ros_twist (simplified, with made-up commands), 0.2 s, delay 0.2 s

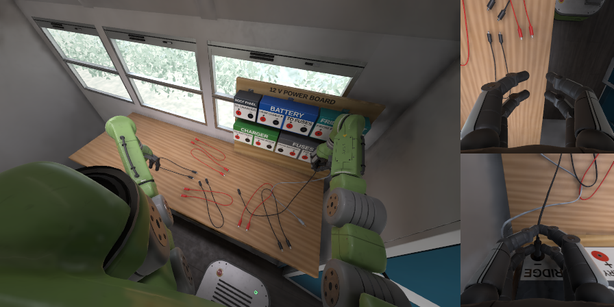R 662 -173 215, 4 0 -100, -4 100 0, 0, tips 18 -2 147, 18 7 148, -18 11 145, -18 -11 145. L 320 525 224, 1 0 -100, -100 -2 -1, 26, tips 18 21 147, 18 -21 147, -18 -21 147, -18 21 147. Base. Camera 94 31 821, 60 26 -76, 40 -92 0

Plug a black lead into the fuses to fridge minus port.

right_twist: {linear: {x: 0.000, y: 0.000, z: 0.000}, angular: {x: 0.00, y: 0.00, z: 0.00}}
right_gripper: {position: 0.000}
right_thumb: {thumb_x: 0.000, thumb_y: 0.000, thumb_z: 0.000}
right_index: {index_x: 0.000, index_y: 0.000, index_z: 0.000}
right_middle: {middle_x: 0.000, middle_y: 0.000, middle_z: 0.000}
right_ring: {ring_x: 0.000, ring_y: 0.000, ring_z: 0.000}
left_twist: {linear: {x: 0.000, y: 0.000, z: 0.000}, angular: {x: 0.00, y: 0.00, z: 0.00}}
left_gripper: {position: 0.026}
left_thumb: {thumb_x: 0.000, thumb_y: 0.000, thumb_z: 0.000}
left_index: {index_x: 0.000, index_y: 0.000, index_z: 0.000}
left_middle: {middle_x: 0.000, middle_y: 0.000, middle_z: 0.000}
left_ring: {ring_x: 0.000, ring_y: 0.000, ring_z: 0.000}
cmd_vel: {linear: {x: 0.000, y: 0.000}, angular: {z: 0.00}}
